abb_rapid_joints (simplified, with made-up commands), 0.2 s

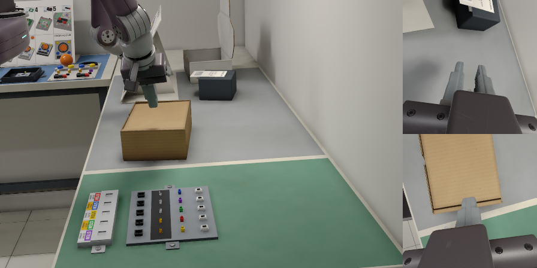R joints 3 47 16 91 -125 -36 38, 502 -105 153, 8 47 -88, 100 0 9, 0. L joints -3 39 43 102 33 -55 43, 488 265 126, 67 41 -62, 74 -45 50, 21. Torso joints 804. Base. Camera 674 -1298 513, -5 93 -35, 100 4 -4
T_ROB_R: MoveAbsJ [3.0,46.9,15.8,91.2,-125.4,-35.8,37.6], v10, fine, tool0;
T_ROB_R: g_MoveTo 0.0;
T_ROB_L: MoveAbsJ [-3.3,39.2,43.0,102.0,33.1,-55.2,42.6], v10, fine, tool0;
T_ROB_L: g_MoveTo 21.0;
Set_torso [803.9];
Set_base [0.0,0.0,0.0];

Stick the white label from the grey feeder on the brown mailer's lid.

T_ROB_L: MoveAbsJ [-2.6,42.3,44.2,98.5,34.4,-59.8,46.2], v80, fine, tool0;
Set_base [0.0,-0.2,0.0];
